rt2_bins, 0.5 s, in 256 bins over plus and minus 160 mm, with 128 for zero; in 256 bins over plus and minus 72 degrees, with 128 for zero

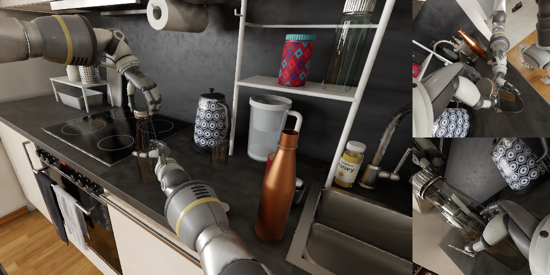R 550 391 112, -16 99 0, 99 16 0, 73, tips 14 -3 104, 18 82 105, 5 82 105, -9 82 102, -24 85 87. L 552 385 238, 0 0 -100, -7 100 0, 50, tips 22 -10 104, 15 -74 105, 1 -72 105, -11 -66 102, -23 -69 92. Camera 163 -94 433, 76 50 -43, 56 -83 3

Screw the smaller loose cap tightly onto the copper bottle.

0 128 128 128 128 128 128 0 128 125 127 128 133 126 128 130 128 128 131 128 128 128 128 128 128 128 128 128 128 36 124 133 128 129 125 128 129 125 128 128 122 128 128 123 126
